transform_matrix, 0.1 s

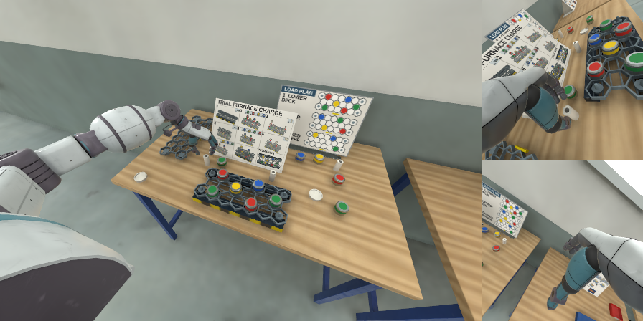R 565 -635 620, 0 0 -100, 100 0 0, 119, tips 21 -14 152, 30 130 154, 6 130 155. L 659 413 92, 0 0 -100, -50 87 0, 44, tips 21 -26 153, 34 -90 154, 9 -90 155. Base. Head 20 46. Camera 135 27 675, 65 24 -72, 34 -94 0
right matrix: -0.001 1.000 -0.002 0.565 1.000 0.001 0.003 -0.635 0.003 -0.002 -1.000 0.620; gripper: 0.119; thumb: 0.021 -0.014 0.152; index: 0.030 0.130 0.154; middle: 0.006 0.130 0.155
left matrix: -0.867 -0.499 -0.001 0.659 -0.499 0.867 0.003 0.413 -0.001 0.003 -1.000 0.092; gripper: 0.044; thumb: 0.021 -0.026 0.153; index: 0.034 -0.090 0.154; middle: 0.009 -0.090 0.155
base: 0.000 0.000 0.000
head: 0.347 0.803

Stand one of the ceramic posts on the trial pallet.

right matrix: -0.001 1.000 0.000 0.565 1.000 0.001 0.003 -0.635 0.003 0.000 -1.000 0.619
left matrix: -0.867 -0.499 0.000 0.660 -0.499 0.867 0.004 0.413 -0.002 0.003 -1.000 0.084; thumb: 0.021 -0.025 0.153; index: 0.034 -0.090 0.155; middle: 0.009 -0.091 0.155
